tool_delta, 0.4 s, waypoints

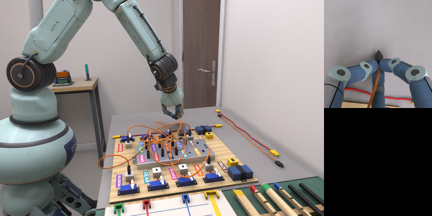R 49 317 860, 18 88 44, 97 -23 7, 2, tips 0 -9 147, 9 5 147, -7 4 146. Base. Camera 367, -1 31 95, 100 4 0

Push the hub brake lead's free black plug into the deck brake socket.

R503502500509474498498t500500500i498499499m500499500 B500500500
